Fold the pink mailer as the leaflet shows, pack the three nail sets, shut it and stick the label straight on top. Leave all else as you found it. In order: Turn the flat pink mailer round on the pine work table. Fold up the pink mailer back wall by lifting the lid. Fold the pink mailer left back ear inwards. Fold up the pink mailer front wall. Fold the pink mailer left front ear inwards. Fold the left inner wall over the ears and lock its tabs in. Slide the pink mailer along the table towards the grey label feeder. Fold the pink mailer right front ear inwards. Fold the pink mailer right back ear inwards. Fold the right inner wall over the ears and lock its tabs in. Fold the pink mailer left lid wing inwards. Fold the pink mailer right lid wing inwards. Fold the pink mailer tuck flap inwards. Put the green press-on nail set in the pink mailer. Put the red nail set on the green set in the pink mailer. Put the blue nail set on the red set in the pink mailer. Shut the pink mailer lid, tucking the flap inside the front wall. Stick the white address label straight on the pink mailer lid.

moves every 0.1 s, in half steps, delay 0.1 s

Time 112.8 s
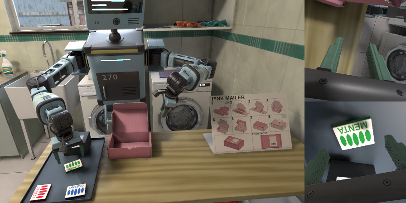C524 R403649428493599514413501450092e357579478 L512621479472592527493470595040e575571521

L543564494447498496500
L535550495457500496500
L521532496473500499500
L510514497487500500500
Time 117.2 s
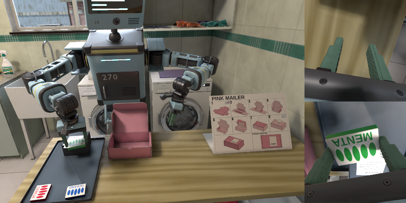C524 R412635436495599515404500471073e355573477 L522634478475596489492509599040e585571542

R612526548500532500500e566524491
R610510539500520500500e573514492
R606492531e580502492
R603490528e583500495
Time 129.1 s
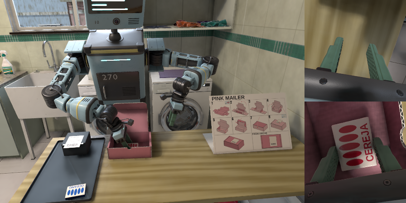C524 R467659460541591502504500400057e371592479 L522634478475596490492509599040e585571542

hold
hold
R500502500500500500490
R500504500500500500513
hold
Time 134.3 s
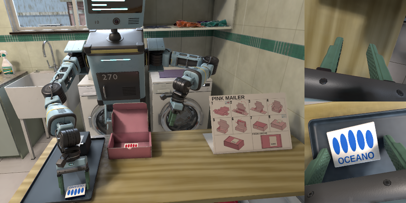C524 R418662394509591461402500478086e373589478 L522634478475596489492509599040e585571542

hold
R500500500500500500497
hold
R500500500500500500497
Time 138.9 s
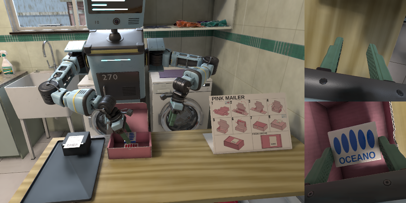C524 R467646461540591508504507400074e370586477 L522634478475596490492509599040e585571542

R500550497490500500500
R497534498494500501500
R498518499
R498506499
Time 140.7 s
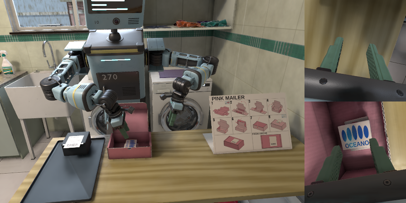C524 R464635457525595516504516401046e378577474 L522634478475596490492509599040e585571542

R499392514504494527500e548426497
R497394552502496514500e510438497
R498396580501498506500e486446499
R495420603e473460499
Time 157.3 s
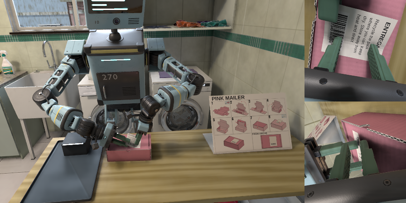C524 R468643447589545502455589499018e355599486 L477647456465594503499496600044e555587503

R450476499500500500540
R444474496500500500540
R436474497500498500540e448476515 L503510502498500499500
R427474498500498500540e444476519 L503510502494498498500
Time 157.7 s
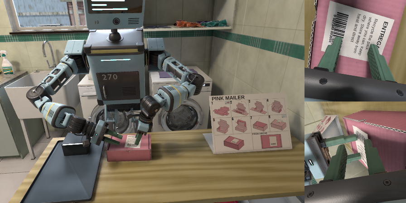C524 R457638447589545502455589499036e345596489 L477647456465594503499496600044e555587503

R423472497500500500529 L503504502493498499500
R423472497 L503492502
R424470499 L503486500498500499460
R426472500 L501488498498500499460
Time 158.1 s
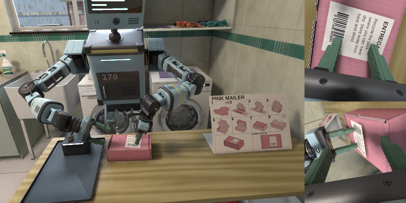C524 R441632446589545502455589499080e333592494 L477646456465594500498500600044e556587504

R433476498 L496498499501500496463
R446482498 L487502500503500487500
R464488500e480484512 L481504498503500480500
L477506500504500475500
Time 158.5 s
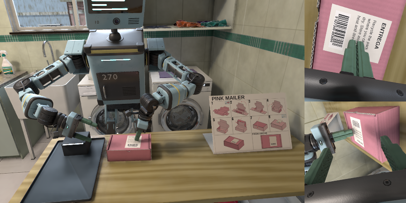C524 R427627446589545502455589499080e324589500 L476645456470595500498499600000e554586502

L480508499503500477500
R501502498 L487512500502502484500
L493514499502500491500
L497514500
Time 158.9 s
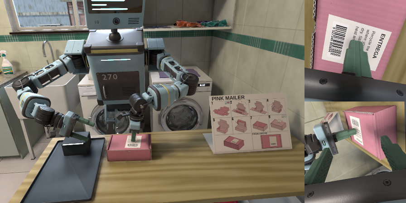C524 R425626446589545502455589499080e323587501 L472647456484599502498497600000e545585496

L499510502
hold
L502504501
L502494501
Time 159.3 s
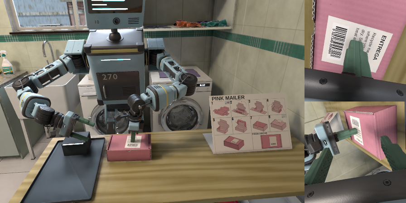C524 R425626446589545502455589499080e323587501 L472647456486599503498497600000e544585495

L502488501500500500540
L499488502500500500540
L499496502500500500540
L500500500500500500528
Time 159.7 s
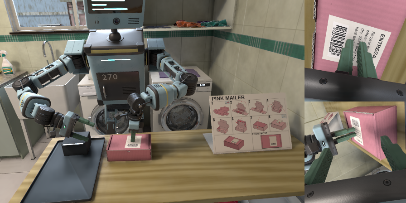C524 R425626446589545502455589499080e323587501 L472645456486599503498497600016e544584495

hold
hold
L494500501
L487502500500500497500
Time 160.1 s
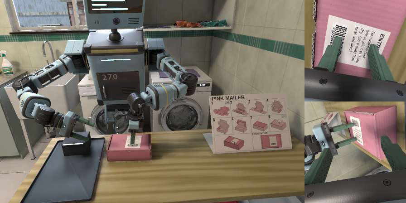C524 R425626446589545502455589499080e323587501 L472645456486599503498497600044e544584495

L480502499497500495500
L478504498497500495500
L483508499497500495500
L487510500
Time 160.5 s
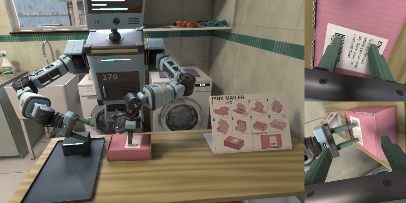C524 R425626446589545502455589499080e323587501 L468646456489599502498498600044e541585493

L493512499
L497512500
R500500500 L500512500504500498500
L500512500511500499500e491498493
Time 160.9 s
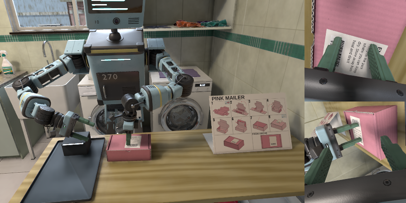C524 R425626446589545502455589499080e323587501 L467647456491600501498499600044e538585492

L500510500510502500500
hold
L500510503503500500500
hold
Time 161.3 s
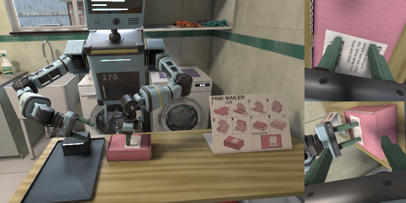C524 R425626446589545502455589499080e323588501 L467647456491599506498494600044e537584491

hold
hold
L502494501
L503478502502500501536
L520470503501500506500
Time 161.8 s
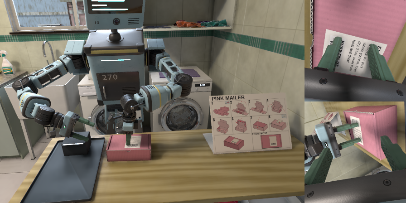C524 R425626446589545502455589499080e323588501 L467646456492599506498494600044e537584491

L543472511500500510500
L566470514500500513500
L580464518499500514500
L588460518498500516500
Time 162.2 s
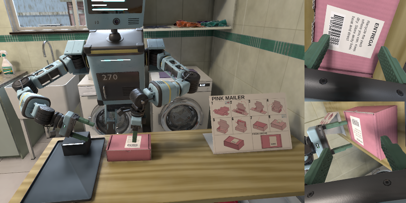C524 R425626446589545502455589499080e323587501 L477639458484599506498494600080e547582496

L589460520498498519500
L586460520499498517500e580476573
L585464519498500516500e568474572
L570468515497500513500
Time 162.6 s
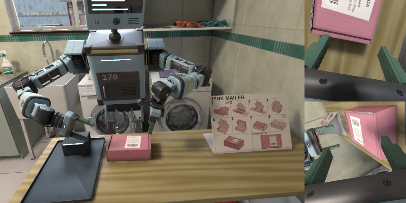C524 R425626446589545502455589499080e323587501 L496630462472596503498496600080e566578510

L554478512500500510500
L528486507
L509496502
hold
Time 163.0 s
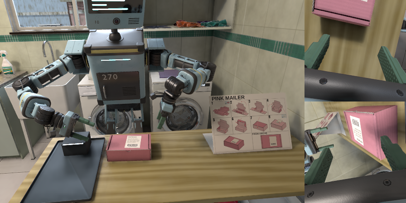C524 R425626446589545502455589499080e323587501 L506626465466594502498497600080e575575521

hold
hold
hold
hold
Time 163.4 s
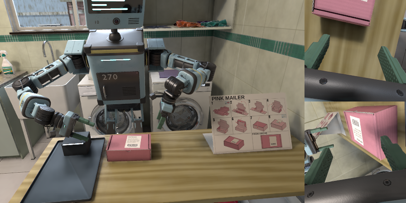C524 R425626446589545502455589499080e323587501 L505626464466594502498497600080e575575521

hold
hold
hold
hold
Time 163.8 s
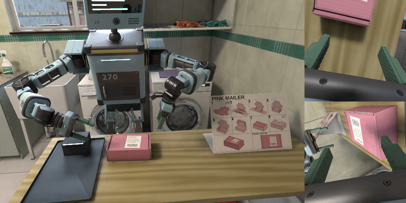C524 R425626446589545502455589499080e323587501 L505626464466594502498497600080e575575521

done
